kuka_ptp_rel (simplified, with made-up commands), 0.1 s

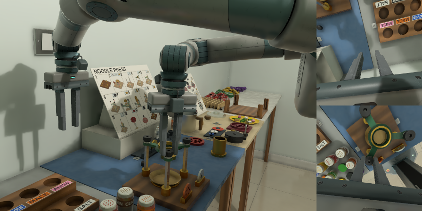R joints 81 -5 -94 101 80 -88 -29, 432 164 160, 0 1 -100, -71 -71 -1, 25. L joints 99 25 -118 66 -71 72 -151, 753 228 194, 0 0 -100, 12 99 0, 38. Torso joints 786. Base. Camera 151 808 449, 44 -87 -22, -89 -46 5

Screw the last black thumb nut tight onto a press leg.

R: PTP_REL {A1 -0.75, A2 0.00, A3 0.74, A4 -0.04, A5 -0.59, A6 -0.97, A7 11.43}
R: GRIP(0.1)
